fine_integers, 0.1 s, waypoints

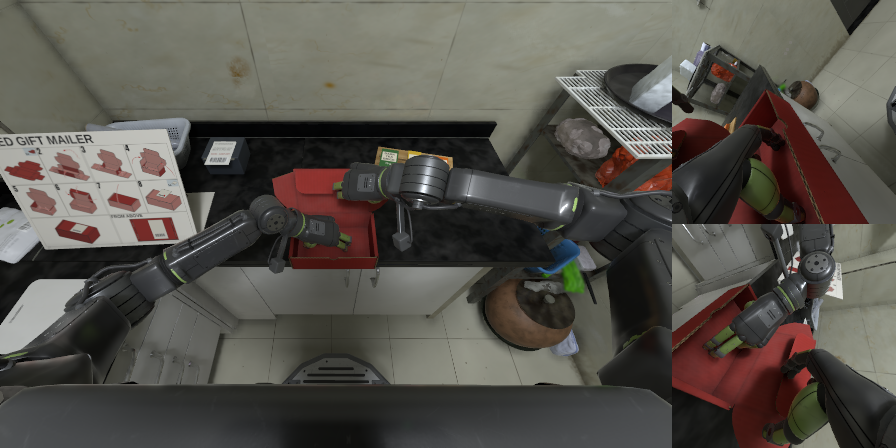R 496 -61 960, 60 -15 -79, 17 98 -6, 74, tips 15 2 124, 24 92 125, 7 89 125, -10 40 66, -21 39 59. L 438 28 809, 25 -3 -97, 1 100 -3, 87, tips 12 4 124, 22 -99 125, 7 -98 125, -10 -41 64, -21 -39 59. Base. Head 0 55. Camera 91 0 1413, 57 0 -82, 0 -100 0
49586,-6110,96031,1910,24752,-1476,7359,1494,191,12409,2367,9157,12542,656,8943,12547,-955,4031,6569,-2139,3912,5945,43796,2789,80938,138,28889,-399,8729,1180,393,12397,2218,-9864,12501,671,-9809,12540,-1014,-4093,6433,-2110,-3942,5858,0,0,0,23,9602

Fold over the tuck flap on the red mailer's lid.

49572,-6083,95868,1945,24787,-1517,7259,1483,181,12406,2372,9184,12606,576,8936,12539,-961,3972,6520,-2122,3911,5953,43539,3145,79795,-7,28967,-309,8578,1500,254,12456,2328,-9759,12547,668,-9830,12540,-1019,-4090,6426,-2139,-3950,5779,8,-7,-10,152,9561
